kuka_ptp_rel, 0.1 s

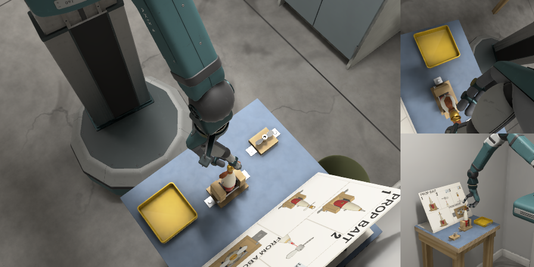R joints -10 45 100 35 158, 588 96 184, 51 32 -80, -67 -43 -60, 21, tips 15 8 124, 20 43 118, 5 45 116. Torso joints 869. Camera 821 -71 1022, -35 18 -92, 50 87 -2

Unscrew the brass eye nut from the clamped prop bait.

PTP_REL {A1 -0.14, A2 -0.05, A3 0.09, A4 -0.04, A5 1.27}
GRIP(21.2)
